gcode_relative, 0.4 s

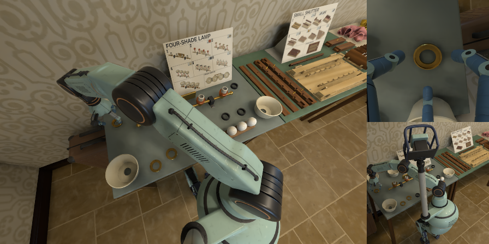R 481 417 56, -1 0 -100, 72 69 -1, 78, tips 0 -47 146, 41 24 147, -40 23 146. Base. Head -22 62. Camera 37 186 625, 44 -18 -88, -38 -93 0

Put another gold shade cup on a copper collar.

G91 G1 X0.4 Y-1.2 Z-15.1 A0.0 B0.0 C0.0 S68.6
M100 (thumb) 0.0 4.7 1.1
M100 (index) -4.9 -1.8 -0.1
M100 (middle) 4.6 -2.5 1.0
